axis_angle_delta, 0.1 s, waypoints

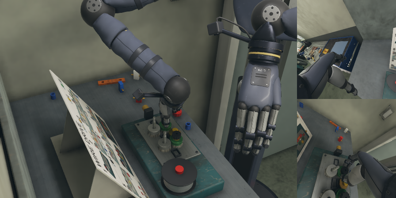R 225 -293 974, 0 1 -100, -95 -30 0, 27, tips 15 25 124, 24 65 126, 6 69 126, -10 40 66, -21 39 59. L 502 -78 1239, 0 0 -100, -100 0 0, 96, tips 15 12 123, 21 -106 124, 4 -106 125, -13 -107 122, -28 -104 102. Camera 1074 -125 1739, -76 -20 -62, -26 97 0

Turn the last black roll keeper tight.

right position: 0.0 0.0 0.0; rotation: 0.00 0.00 -1.00 8.9; gripper: 1.7; thumb: 0.1 1.0 -0.2; index: -0.1 -0.2 -0.1; middle: 0.0 -0.6 -0.2; ring: 0.0 0.1 -0.1; little: 0.0 0.0 -0.1
left position: 0.1 0.0 0.0; rotation: -0.05 0.08 1.00 0.5
